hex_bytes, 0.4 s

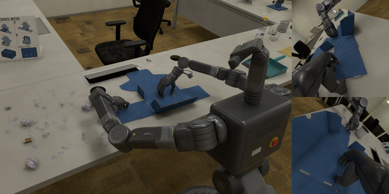R 182 946 1254, 0 100 0, -90 0 -44, 44, tips 15 16 124, 20 74 125, 4 76 125, -12 77 122, -28 79 109. L -87 961 1073, 11 99 11, -72 15 -68, 31, tips 15 -14 108, 16 -78 108, 6 -44 74, -10 -40 66, -21 -39 60. Base. Camera 963, 3 61 79, 100 -6 0

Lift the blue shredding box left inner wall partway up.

800800800800800800B3680B8018047FE7EF8018008008008008008008008008008097F37A2800800800D427FF7F07F1800800800800800800800800800800800800800800800
